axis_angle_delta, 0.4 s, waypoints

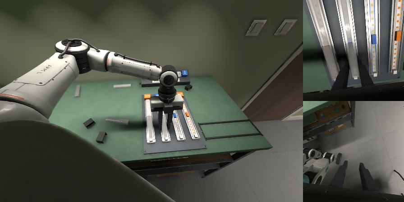R 259 -400 153, 0 0 -100, 8 -100 0, 38. L 411 124 38, -14 -10 -99, 58 -82 0, 28. Base. Head 30 46. Camera 140 40 499, 60 35 -72, 50 -87 0

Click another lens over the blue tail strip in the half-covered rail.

right position: 0.0 0.0 0.0
left position: 0.0 0.0 0.0; rotation: 0.42 0.91 0.03 0.1; gripper: 3.8
base: 0.0 0.0 0.0
